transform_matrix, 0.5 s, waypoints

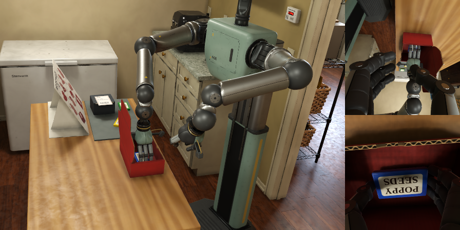R 531 10 888, -1 1 -100, 22 97 1, 92, tips 0 -58 145, 23 52 146, 0 52 146, -23 52 146. L 523 291 1115, -14 -62 -77, 97 -22 0, 25, tips 0 22 145, 23 -21 147, 0 -20 147, -23 -21 146. Base. Camera 1227 1240 1821, -50 -74 -45, -85 53 9
right matrix: -0.974 0.224 -0.010 0.531 0.224 0.975 0.009 0.010 0.012 0.007 -1.000 0.888; gripper: 0.092; thumb: 0.000 -0.058 0.145; index: 0.023 0.052 0.146; middle: 0.000 0.052 0.146; ring: -0.023 0.052 0.146
left matrix: 0.172 0.975 -0.142 0.523 0.753 -0.223 -0.619 0.291 -0.635 -0.001 -0.772 1.115; gripper: 0.025; thumb: 0.000 0.022 0.145; index: 0.023 -0.021 0.147; middle: 0.000 -0.020 0.147; ring: -0.023 -0.021 0.146
base: 0.000 0.000 0.000

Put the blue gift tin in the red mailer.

right matrix: -0.975 0.224 -0.002 0.532 0.224 0.975 0.012 0.008 0.005 0.011 -1.000 0.880; gripper: 0.095; thumb: 0.000 -0.059 0.145; index: 0.023 0.053 0.146; middle: 0.000 0.054 0.146; ring: -0.023 0.054 0.146
left matrix: 0.172 0.975 -0.142 0.522 0.753 -0.223 -0.619 0.291 -0.635 0.000 -0.772 1.116; gripper: 0.026; thumb: 0.000 0.023 0.145; middle: 0.000 -0.021 0.147
